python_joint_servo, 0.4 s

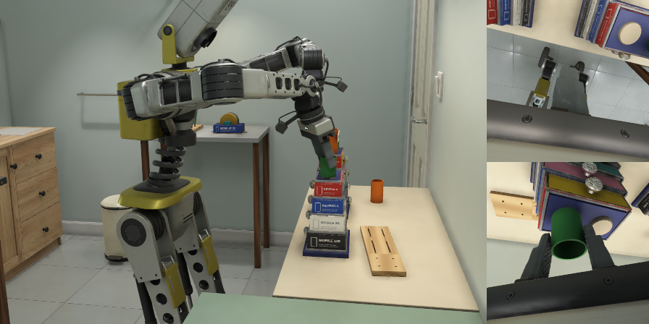R joints 102 26 -100 102 88 -66 -143, 473 -19 245, 26 23 -94, -65 76 0, 40. L joints 112 37 -101 110 108 -87 82, 396 119 292, 1 0 -100, 18 -98 0, 0. Torso joints 464. Base. Camera 813 -1464 577, -36 91 -22, 93 37 -2
right.servo_j([1.780, 0.457, -1.750, 1.775, 1.528, -1.158, -2.499])
right.gripper.move(0.040)
left.servo_j([1.963, 0.642, -1.757, 1.916, 1.877, -1.516, 1.423])
left.gripper.move(0.000)
torso.move(0.464)
base.move(0.000, 0.000, 0.000)

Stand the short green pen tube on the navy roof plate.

right.servo_j([1.774, 0.455, -1.754, 1.793, 1.512, -1.153, -2.476])
right.gripper.move(0.038)
